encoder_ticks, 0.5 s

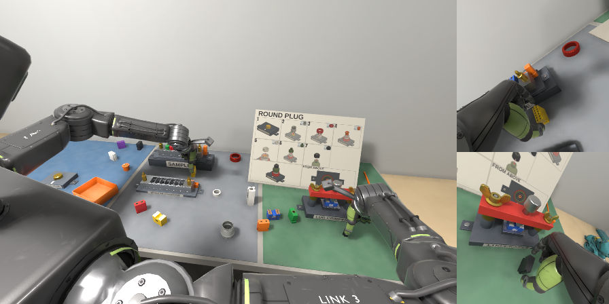R joints 99 71 -116 79 75 -41 34, 546 -518 923, 0 0 -100, 96 -27 0, 31, tips 15 15 124, 15 78 125, 6 44 75, -10 40 66, -21 39 60. L joints 92 18 -107 78 56 -70 91, 620 83 931, 2 0 -100, -94 -33 -2, 29, tips 15 -15 124, 15 -74 125, 6 -43 74, -10 -40 66, -21 -39 59. Torso joints 433. Base. Camera -27 -326 1463, 79 31 -52, 37 -93 2
3173,2856,730,2949,2906,1585,2438,31,15,15,124,15,78,125,6,44,75,-10,40,66,-21,39,60,3098,2250,835,2931,2685,1249,3080,29,15,-15,124,15,-74,125,6,-43,74,-10,-40,66,-21,-39,59,433,0,0,2048

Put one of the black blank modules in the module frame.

3167,2851,730,2942,2907,1589,2439,32,15,14,124,15,79,125,6,44,75,-10,40,67,-21,39,60,3087,2245,832,2913,2689,1258,3071,34,15,-15,124,16,-84,126,6,-43,74,-10,-41,66,-21,-39,60,433,0,0,2048
